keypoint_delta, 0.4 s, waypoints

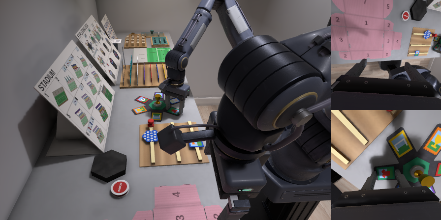R 47 552 815, 0 100 0, -85 0 52, 55. L 92 313 247, -1 97 26, -6 -26 96, 110. Base. Camera 567, 1 57 82, 100 -1 0

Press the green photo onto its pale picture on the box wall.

R500496499508500495492500506 L500500500 B500500500
